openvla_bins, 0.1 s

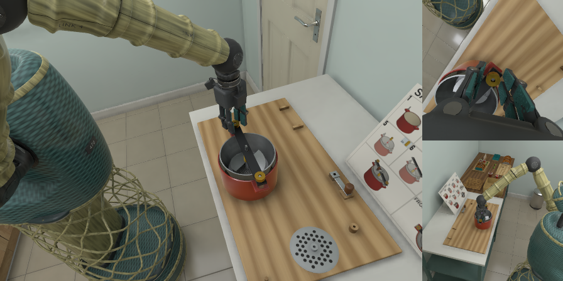R 73 -59 841, 15 68 72, 78 -53 33, 38. Camera 747, -16 -68 -72

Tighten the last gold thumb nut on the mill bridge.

128 128 128 121 99 97 87
